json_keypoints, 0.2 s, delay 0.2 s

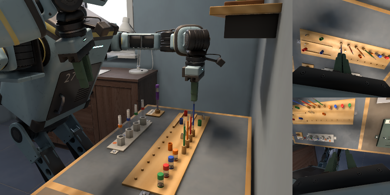R 357 -278 283, 0 25 -97, 24 -94 -24, 26. L 573 56 158, 0 0 -100, 0 -100 0, 1. Base. Camera 742 -757 414, -39 87 -30, 92 40 -2
{"right": {"points": [357.3, -307.7, 398.9, 351.9, -256.6, 288.1, 363.0, -299.9, 277.1]}, "left": {"points": [573.0, 56.7, 278.0, 573.0, 45.7, 158.1, 573.0, 66.5, 158.0]}, "base": [0.0, 0.0, 0.000]}

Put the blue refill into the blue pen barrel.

{"right": {"points": [357.2, -307.8, 398.8, 351.7, -256.7, 288.0, 362.9, -300.0, 277.0]}, "left": {"points": [533.4, 40.5, 354.6, 533.3, 29.9, 234.6, 533.3, 50.1, 234.5]}}
